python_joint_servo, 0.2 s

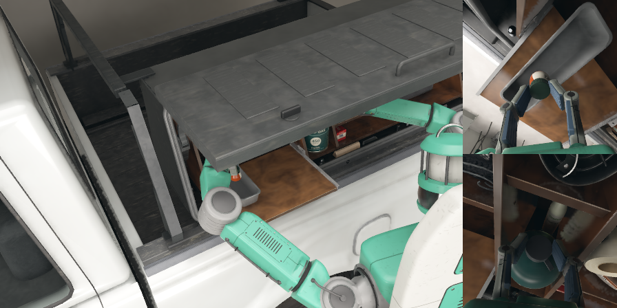R joints 109 5 90 63 69 55 46, 729 48 139, 78 32 -54, 38 -93 0, 40. L joints 125 42 70 69 -67 -103 -85, 572 397 99, 0 0 -100, 93 -36 0, 31. Torso joints 439. Base. Camera -637 643 1128, 77 -15 -62, -27 -96 -9
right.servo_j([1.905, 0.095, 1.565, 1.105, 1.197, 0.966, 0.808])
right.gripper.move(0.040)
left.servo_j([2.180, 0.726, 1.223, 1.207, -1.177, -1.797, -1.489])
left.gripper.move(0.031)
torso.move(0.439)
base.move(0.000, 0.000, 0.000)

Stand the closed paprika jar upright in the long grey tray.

right.servo_j([1.897, 0.084, 1.563, 1.085, 1.224, 0.979, 0.783])
right.gripper.move(0.030)
left.servo_j([2.177, 0.719, 1.223, 1.194, -1.177, -1.799, -1.495])
left.gripper.move(0.000)
torso.move(0.438)
